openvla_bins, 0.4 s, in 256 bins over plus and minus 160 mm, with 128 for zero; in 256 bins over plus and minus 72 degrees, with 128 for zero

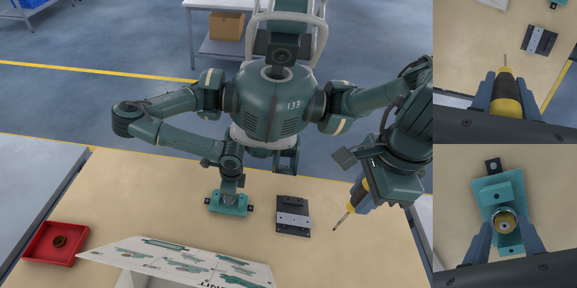R 43 171 825, 0 68 74, 18 -72 67, 38. L 267 103 459, 0 67 74, 13 -74 66, 29. Base. Camera 790, -1 -67 -74

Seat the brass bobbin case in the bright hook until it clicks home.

128 126 125 128 128 128 89 128 128 128 128 128 128 0 128 128 128
